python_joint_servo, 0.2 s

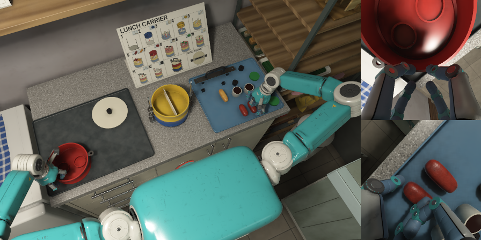R joints 87 99 -109 114 111 -55 19, 354 -427 23, 0 24 -97, 100 1 0, 71, tips 0 -42 123, -17 0 79, 0 42 123, 11 0 102. L joints 112 108 -124 119 -80 70 -64, 333 479 83, 1 -2 -100, 2 -100 2, 27, tips 0 20 123, 20 0 123, 0 -21 123, -21 0 123. Torso joints 467. Base. Camera -93 126 1156, 40 -17 -90, -38 -93 0
right.servo_j([1.524, 1.725, -1.902, 1.997, 1.933, -0.960, 0.338])
right.gripper.move(0.071)
right.move_thumb(0.000, -0.042, 0.123)
right.move_index(-0.017, 0.000, 0.079)
right.move_middle(0.000, 0.042, 0.123)
right.move_ring(0.011, 0.000, 0.102)
left.servo_j([1.963, 1.877, -2.170, 2.075, -1.390, 1.218, -1.111])
left.gripper.move(0.027)
left.move_thumb(0.000, 0.020, 0.123)
left.move_index(0.020, 0.000, 0.123)
left.move_middle(0.000, -0.021, 0.123)
left.move_ring(-0.021, 0.000, 0.123)
torso.move(0.467)
base.move(0.000, 0.000, 0.000)

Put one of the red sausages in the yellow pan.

right.gripper.move(0.063)
right.move_thumb(0.000, -0.037, 0.123)
right.move_index(-0.018, 0.000, 0.079)
right.move_middle(0.000, 0.040, 0.123)
right.move_ring(0.014, 0.000, 0.099)
left.move_index(0.021, 0.000, 0.123)
left.move_middle(0.000, -0.020, 0.123)
